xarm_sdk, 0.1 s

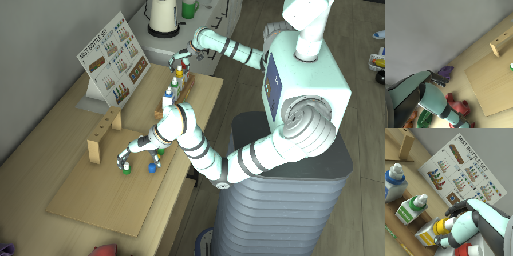R 339 -515 931, -1 -1 -100, 97 -24 -1, 45, tips 13 11 104, 20 68 106, 6 68 105. L 454 213 1104, 0 0 -100, -100 0 0, 81, tips 13 10 103, 18 -89 104, 3 -89 105. Base. Camera 391 990 1926, -7 -75 -66, -100 2 7
right.set_servo_cartesian([338.8, -515.5, 930.9, -179.6, 0.6, 76.0])
right.set_gripper_position(472)
right.move_thumb(12.9, 10.8, 104.4)
right.move_index(20.4, 68.3, 105.6)
right.move_middle(5.8, 68.0, 104.8)
left.set_servo_cartesian([453.8, 213.2, 1104.0, 179.9, 0.1, -90.0])
left.set_gripper_position(850)
left.move_thumb(12.8, 10.3, 103.3)
left.move_index(17.8, -89.0, 104.3)
left.move_middle(3.5, -89.5, 105.3)
base.move(0.0, 0.0, 0.0)

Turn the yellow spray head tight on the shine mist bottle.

right.set_servo_cartesian([339.8, -516.4, 932.0, -179.6, -0.2, 101.5])
right.set_gripper_position(476)
right.move_thumb(13.0, 10.9, 104.5)
right.move_index(20.4, 68.5, 105.6)
right.move_middle(5.8, 68.1, 104.9)
left.set_servo_cartesian([454.1, 213.5, 1103.9, 179.9, 0.0, -90.0])
